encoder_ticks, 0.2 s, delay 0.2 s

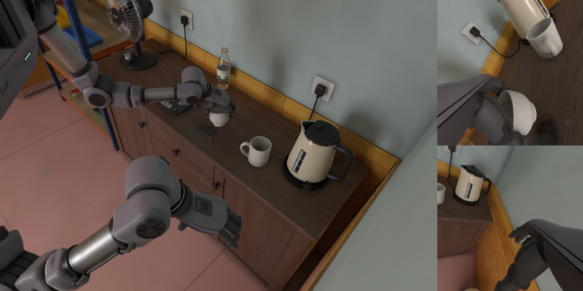R joints 17 31 114 -151 90 -168, 506 -274 291, 0 0 -100, 100 0 0, 96, tips 15 -12 123, 26 105 124, 5 106 125, -16 106 122, -40 102 103. L joints 14 2 80 -11 -57 3, 565 325 85, 0 19 -98, -100 -6 -1, 75, tips 15 -3 124, 25 -92 126, 5 -93 125, -12 -43 56, -28 -40 51. Torso joints 581. Base. Camera 493 -582 907, 6 67 -74, 100 -4 4
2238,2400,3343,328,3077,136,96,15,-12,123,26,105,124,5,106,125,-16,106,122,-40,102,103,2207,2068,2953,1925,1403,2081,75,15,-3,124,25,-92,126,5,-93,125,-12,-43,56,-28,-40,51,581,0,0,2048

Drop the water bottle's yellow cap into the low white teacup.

2237,2401,3344,329,3077,137,96,15,-12,123,26,105,124,5,106,125,-16,106,122,-40,102,103,2146,2005,2950,1651,1440,2127,60,16,-23,124,24,-80,125,5,-81,124,-12,-43,56,-27,-40,51,581,0,0,2048
